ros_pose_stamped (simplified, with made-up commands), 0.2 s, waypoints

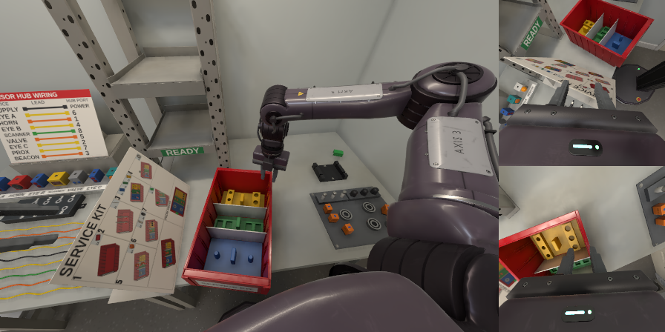R 468 -264 180, -1 0 -100, -70 -72 1, 30. L 423 260 335, 22 -60 -77, -97 -7 -23, 50. Base. Head -24 45. Camera 129 -32 645, 64 -29 -71, -41 -91 0
right_pose: {position: {x: 0.4678, y: -0.2642, z: 0.1799}, orientation: {x: 0.926, y: -0.377, z: -0.003, w: 0.002}}
right_gripper: {position: 0.0298}
left_pose: {position: {x: 0.4227, y: 0.2599, z: 0.3355}, orientation: {x: 0.661, y: -0.668, z: 0.311, w: 0.143}}
left_gripper: {position: 0.0498}
base: {forward: 0.0000, left: 0.0000, turn_left: 0.000}
head: {pan: -0.425, tilt: 0.786}

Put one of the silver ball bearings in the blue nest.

right_pose: {position: {x: 0.4679, y: -0.2644, z: 0.1798}, orientation: {x: 0.926, y: -0.377, z: -0.003, w: 0.002}}
left_pose: {position: {x: 0.4228, y: 0.2595, z: 0.3356}, orientation: {x: 0.661, y: -0.669, z: 0.310, w: 0.143}}
base: {forward: 0.0071, left: 0.0125, turn_left: -0.116}
head: {pan: -0.422, tilt: 0.786}
